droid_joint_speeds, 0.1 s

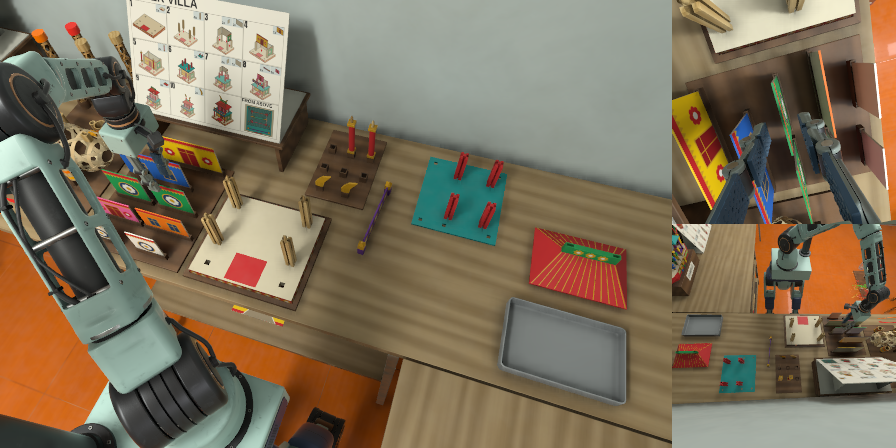R joints -54 44 -20 86 17 53 118, 458 363 938, 0 0 -100, -100 0 0, 36. Torso joints 396. Base. Camera -15 -245 1745, 50 19 -85, 31 -95 -3

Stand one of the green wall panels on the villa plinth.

[0.00, 0.02, 0.01, -0.01, 0.00, -0.02, 0.00, 0.74, 0.000, 0.000, 0.000, 0.00]
